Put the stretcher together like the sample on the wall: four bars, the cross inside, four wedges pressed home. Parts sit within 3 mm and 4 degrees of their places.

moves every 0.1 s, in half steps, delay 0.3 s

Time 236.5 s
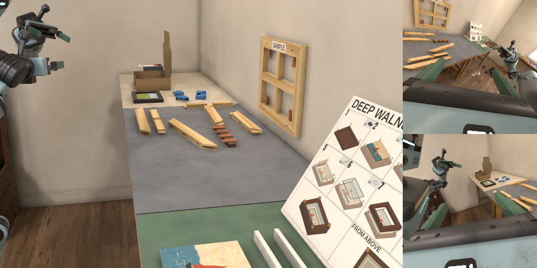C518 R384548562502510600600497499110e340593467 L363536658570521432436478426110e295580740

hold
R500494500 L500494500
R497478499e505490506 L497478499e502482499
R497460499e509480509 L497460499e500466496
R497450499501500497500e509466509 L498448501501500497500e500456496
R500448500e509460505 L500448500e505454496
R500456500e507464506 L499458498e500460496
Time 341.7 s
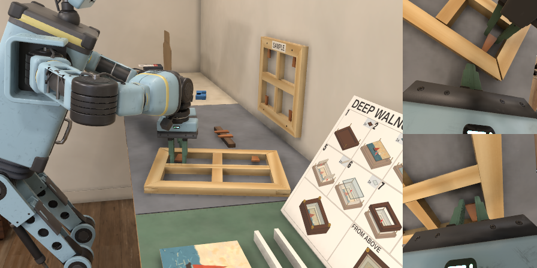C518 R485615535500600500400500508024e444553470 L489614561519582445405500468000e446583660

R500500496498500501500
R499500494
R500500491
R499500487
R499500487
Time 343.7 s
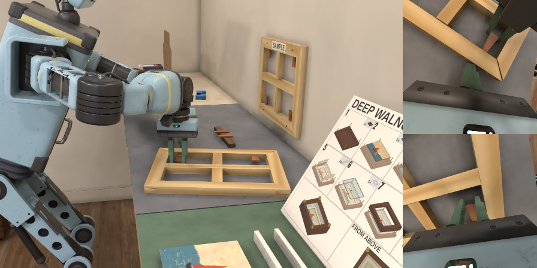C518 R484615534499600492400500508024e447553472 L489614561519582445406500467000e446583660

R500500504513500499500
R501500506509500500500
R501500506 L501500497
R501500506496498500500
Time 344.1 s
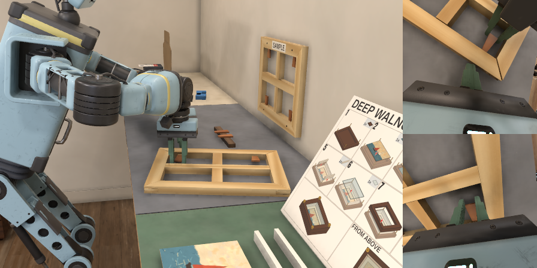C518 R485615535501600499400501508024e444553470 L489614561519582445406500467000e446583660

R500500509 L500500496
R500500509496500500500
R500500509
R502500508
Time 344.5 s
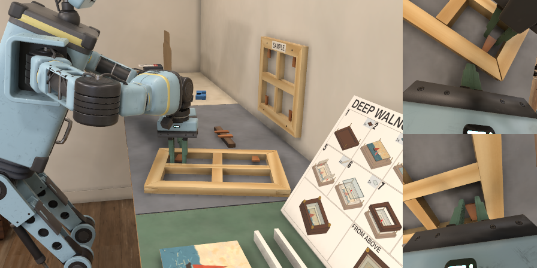C518 R485615536500600498400500508024e446553471 L489614561519582445406500467000e446583660

hold
hold
R500500500
hold
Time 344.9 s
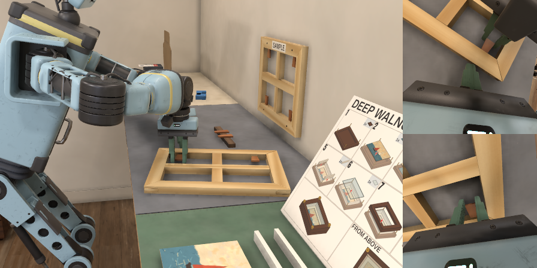C518 R485615538500600497400501508024e447554473 L489614561519582445406500467000e446583659

R500500500500500500510
hold
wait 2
R499500498
R499498494
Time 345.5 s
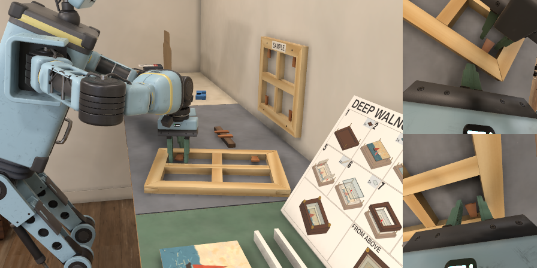C518 R485615538500600497400501508034e447554473 L489614561519582445406500467000e446583659

R500498491503498501500
R499498489504496500500
R499498489
R498498492
hold
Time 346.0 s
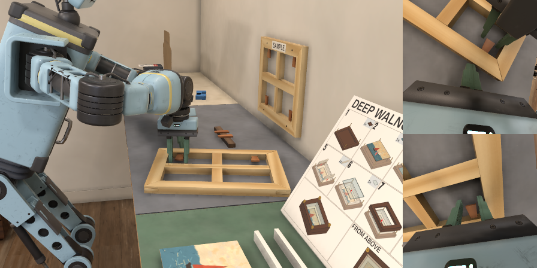C518 R485615537500600498400500507034e445553471 L489614561519582445406500467000e446583659

hold
R500500500500500500479
hold
hold
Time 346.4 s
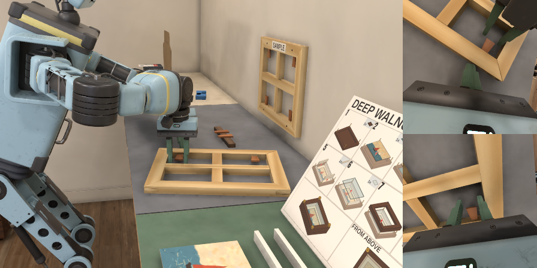C518 R485615535500600499400500506034e444553470 L489614561519582445406500467000e446583659

hold
hold
R501500502
R501500506 L499500498
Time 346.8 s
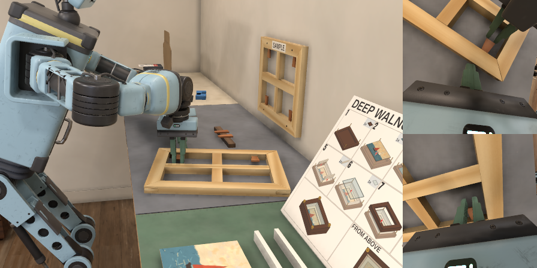C518 R485615535500600499400500506013e444553470 L489614561519582445406500467000e446583659

R501500511502500499500 L498500496
R501500511 L497498493
R501500513504498500500 L496498486498502501500
R500500515 L493498481496504500500
R501498517506498499500 L492496477
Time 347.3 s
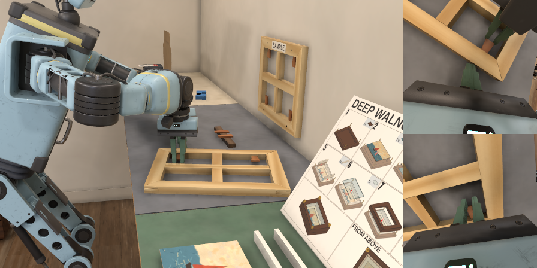C518 R485615536500600499400500506013e445553471 L489614561519582446406500467000e446583659

R500498520 L491494476
L491496476494502501500
hold
L491496476494504501500
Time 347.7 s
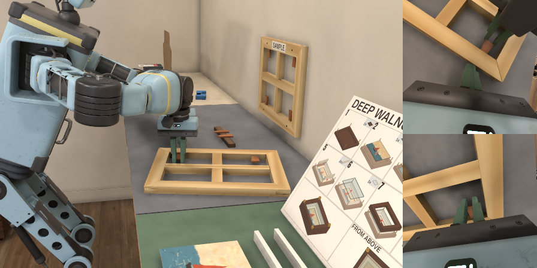C518 R485615537500600499400500506013e445553471 L489614560519582446406500467000e446582659

hold
hold
L493496479
R501498517 L492496482
R501498513506498499500 L494498487496502500500
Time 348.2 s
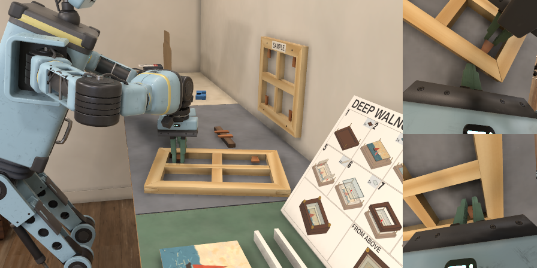C518 R485615537500600499400500506013e446553471 L489614560519582446405500467000e446582658

R500498509504498498500 L497498493497500499500
R500498504502500499500 L498500496500500500500
R499498498 L501500502
R500490496500500500500 L502496504
R499480494 L502488508
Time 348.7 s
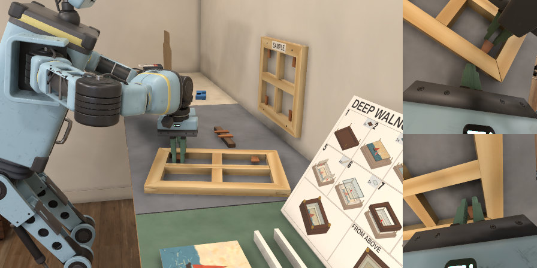C518 R485615537500600499400500506013e446553471 L489614560519582446406500467000e447582659

R500464496 L501472511
R500452496500498500500 L500458515500498500500
R500448504500496500500e503478501 L502450528500490500500
R500450513498492501500 L505450544500482500500
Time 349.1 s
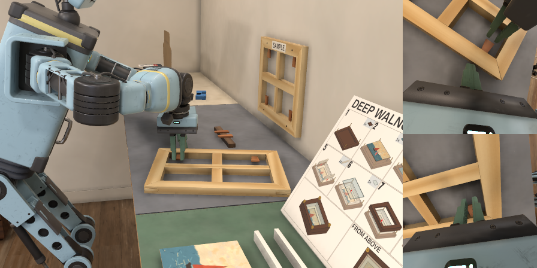C518 R485610536500600499400500506013e445552470 L489611562519582446406500467000e447581660

R500456524498488501500 L507454569500472500500
R501464530498486501500 L508462589500462500500
R500468533498484501500 L510466603500454500500
R499472536497482499500 L510470608500450500500
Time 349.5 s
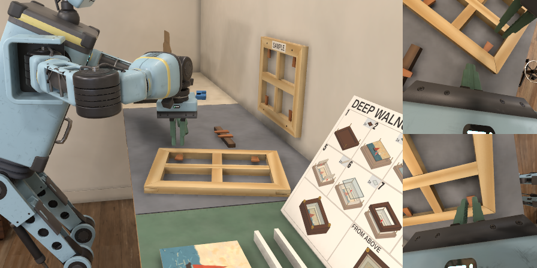C518 R485599538500600498400500500013e447548472 L489600572526582449411500455000e448577669

R498476534497482499500 L511472610500450500500
R501480530498484501500 L510474612500450500500
R501486522498490501500 L510478614500450500500
R500492513500494500500 L509486615500450500500
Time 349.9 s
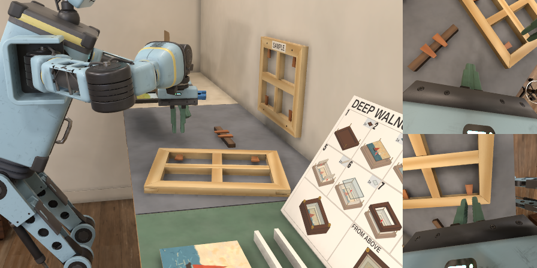C518 R484592547501600497401500485013e453546478 L492592598545581463436500423000e445576685

R499496507500496500500 L507492616500448500500
L507498616502448499500
L507502616502448499500
L506502614500448500500
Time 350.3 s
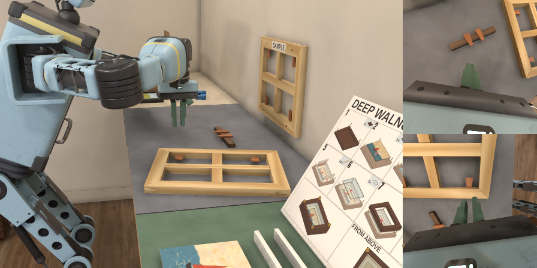C518 R484591549501600496402500481013e456546480 L493589621555581480466500406000e439576698

L504500606500454500500e473480552
L503502593502460499500e478472548
Re499492498 L502500567502470499500e485472533
L500500539500482500500e490472522
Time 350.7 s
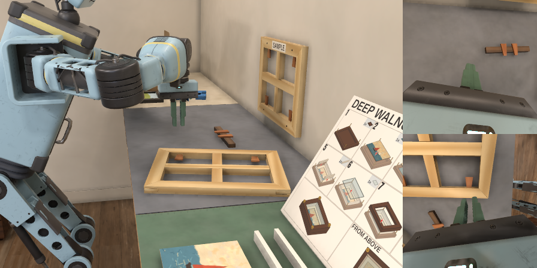C518 R484591549501600496402500481013e456546481 L494589645559581502503500400000e433575710

L501500517500492500500e495480513
L500502504
hold
hold
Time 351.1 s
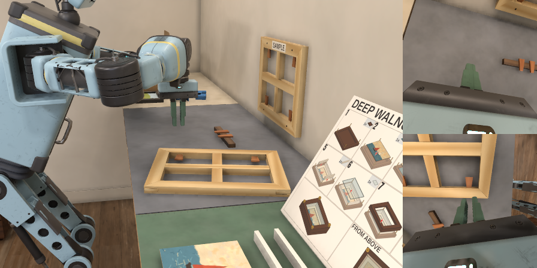C518 R484591549501600496402500481013e456545480 L494589656559580511519500402000e430569715

hold
B500498500
B500495500
B500493500
B500491500
B501489500
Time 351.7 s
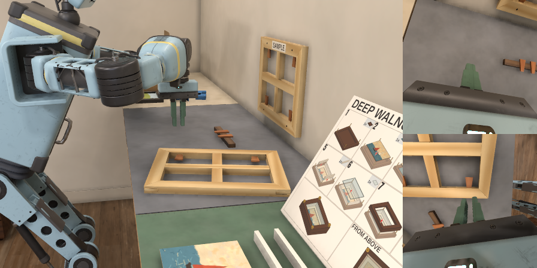C518 R484591549501600496402500481013e456545480 L494589655559580511519500402000e430569714

B501487500
B500485500
B500483500
R499500498 B501481500
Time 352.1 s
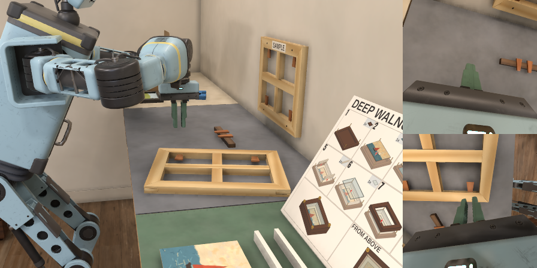C518 R486591544501600496402500481013e457545475 L495589650559580511519500402000e431569710

B501478500
B501476500
B501475500
B501474500
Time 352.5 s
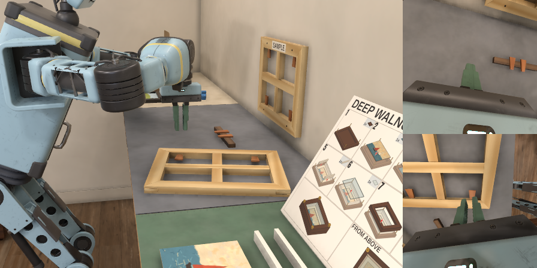C518 R488591536501600496402500481013e459545467 L497589642559580511519500402000e433569702

B500472500
B500470500
B501468500
B501467500
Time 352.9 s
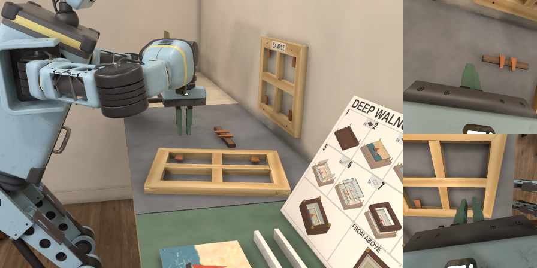C518 R490591525501600496402500481013e462545455 L500589631559580511519500402000e436569690

B501466500
B501465500
B501464501
B501463501
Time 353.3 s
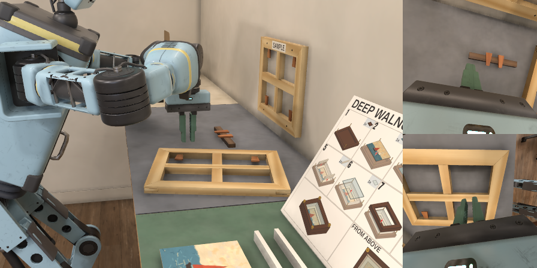C518 R493591510501600496402500481013e465545441 L503589616559580511519500402000e439569676

B502462500
B502462500
B501461500
B501461500
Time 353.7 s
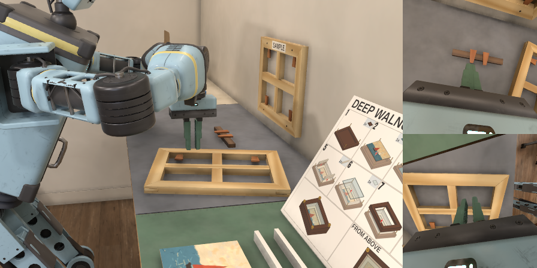C518 R497591495501600496402500481013e469545425 L506589601559580511519500402000e442569660

B501460500
B501460500
B501460500
B501460500
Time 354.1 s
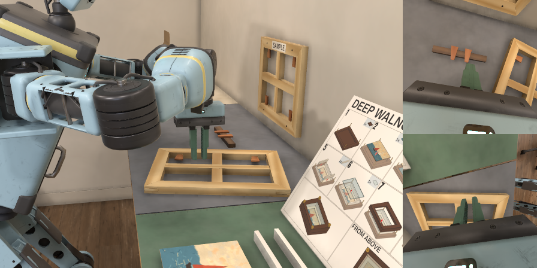C518 R501591478501600496402500481013e473545409 L510589584559580511519500402000e446569643

B501460500
B501461500
B502462500
B502462500
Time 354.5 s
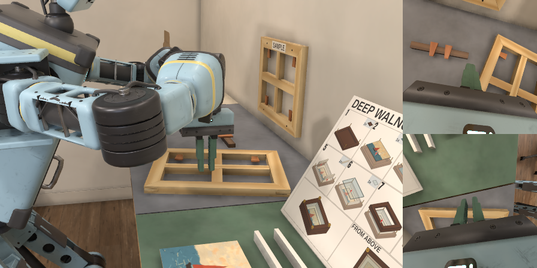C518 R505591460501600496402500481013e476545391 L514589567559580511519500402000e450569626

B501462500
B501463500
B501464500
B501466500
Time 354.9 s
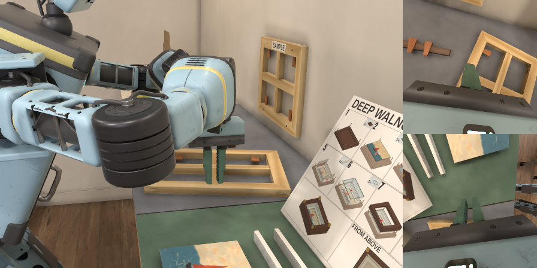C518 R509591444501600496402500481013e480545375 L518589550559580511519500402000e454569610

B501467501
B501468501
B501469500
B501471500
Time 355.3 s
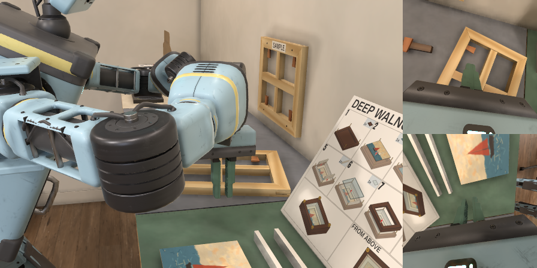C518 R512591429501600496402500480013e484545360 L521589535559580511519500402000e457569595

B501472500
B501474500
B500476500
B500478500
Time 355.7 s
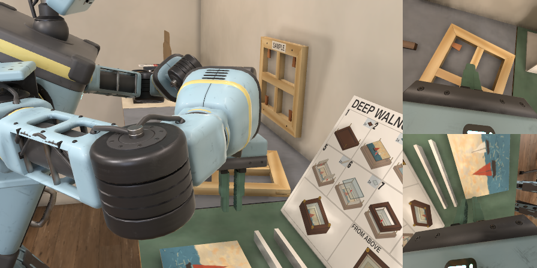C518 R515591416501600496402500480013e487545347 L524589522559580511519500402000e460569582

B501479500
B501481500
B501484500
B500486500
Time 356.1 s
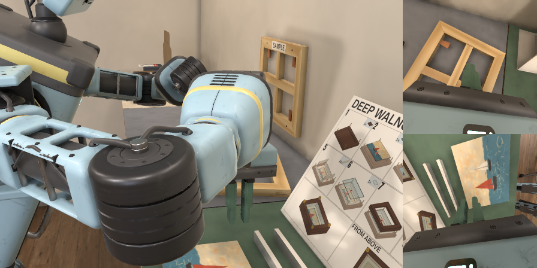C518 R517591406501600496402500480013e489545337 L526589513559580511519500402000e463569572

B500488500
B500490500
B500492500
B500494500
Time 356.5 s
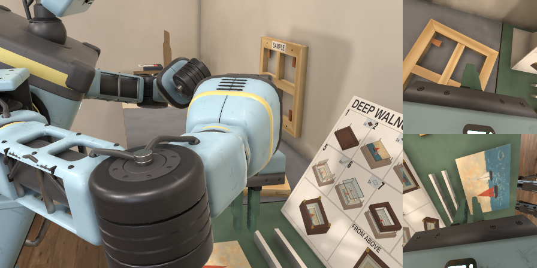C518 R519591400501600496402500480013e491545331 L528589506559580511519500402000e464569566

hold
B500499500
hold
hold
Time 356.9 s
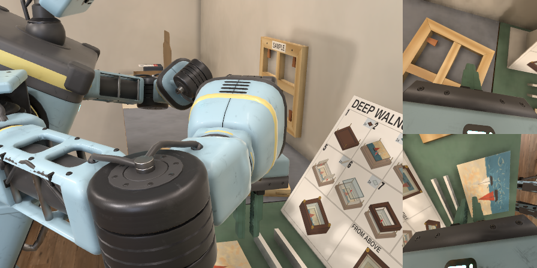C518 R519591397501600496402500480013e491545328 L528589504559580512519500402000e464569563

hold
L501500511499500503510
L501498526498500505500
L500496548500500509500
L502496567500500513508
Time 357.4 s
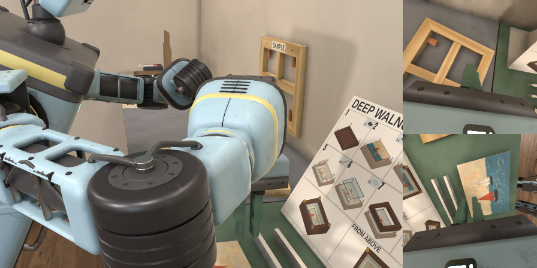C518 R519591397501600496402500480013e491545328 L528589504558580511519500402000e464569564

L504494586497500517500
L503492598496500520509
L503492602497500521500
L503492602497500521506
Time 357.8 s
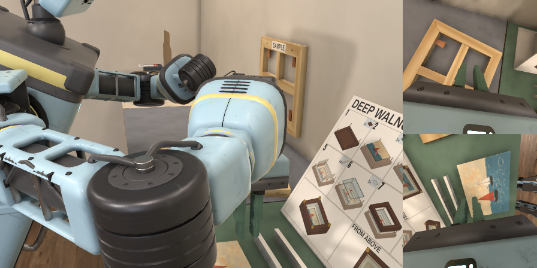C518 R519591397501600496402500480013e491545328 L529588516552585510519500402018e457567571

L502494600496500520500
L502496600496500520503
L503504602498500521500
L503508602498498521500
